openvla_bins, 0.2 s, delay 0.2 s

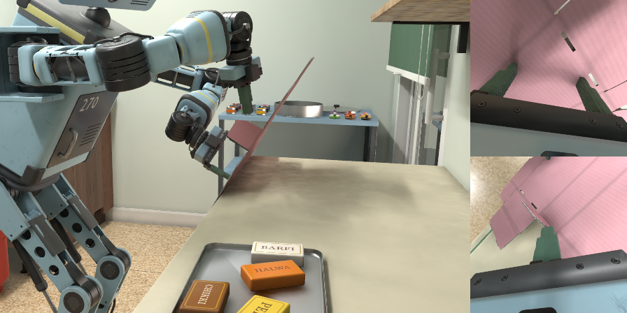R 32 -121 1307, 17 90 40, 60 -42 68, 0. L 11 18 1524, 85 52 -6, 50 -78 37, 100. Base. Camera 1168, 2 -98 -21

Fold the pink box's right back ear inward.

128 128 128 128 128 128 0 128 128 128 128 128 128 232 128 128 128
